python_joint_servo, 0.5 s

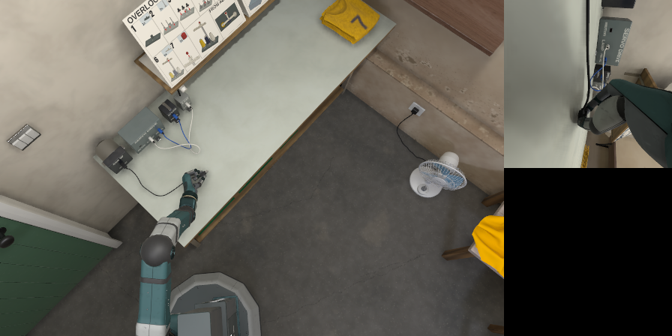R joints 100 57 101 -46 -59, -79 -664 16, -62 -53 -58, 55 -82 15, 0, tips 15 36 124, 16 58 125, 7 44 66. Torso joints 612. Base. Camera -287 -170 1583, -1 -31 -95, -100 8 -2
arm.servo_j([1.746, 0.998, 1.760, -0.801, -1.038])
arm.gripper.move(0.000)
arm.move_thumb(0.015, 0.036, 0.124)
arm.move_index(0.016, 0.058, 0.125)
arm.move_middle(0.007, 0.044, 0.066)
torso.move(0.612)
base.move(0.000, 0.000, 0.000)

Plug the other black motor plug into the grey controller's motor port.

arm.servo_j([1.719, 0.878, 1.836, -0.758, -1.039])
arm.move_thumb(0.015, 0.042, 0.122)
arm.move_index(0.017, 0.053, 0.123)
arm.move_middle(0.007, 0.044, 0.065)
